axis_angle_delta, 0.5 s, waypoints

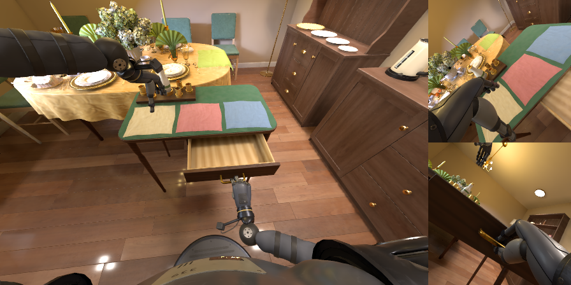R 412 -130 714, 80 -1 -59, 59 -1 80, 0, tips 16 43 123, 23 50 125, 6 47 122, -10 43 56, -22 42 50. L 642 160 1022, 0 0 -100, -97 26 0, 96, tips 15 12 123, 21 -106 124, 4 -106 125, -13 -107 122, -28 -104 102. Base. Head -6 50. Camera 129 -8 1349, 64 -7 -77, -11 -99 0

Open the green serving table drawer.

right position: -1.4 0.0 0.4; rotation: -0.29 -0.95 0.14 0.3; thumb: 0.2 3.6 -2.1; index: -0.6 -2.3 -1.2; middle: -0.2 -1.5 -1.2; ring: 0.0 0.0 0.0; little: 0.0 0.0 0.0
left position: -0.1 0.0 0.1; rotation: 0.01 -1.00 0.04 0.1
base: 0.0 0.0 0.0
head: -0.1 0.0
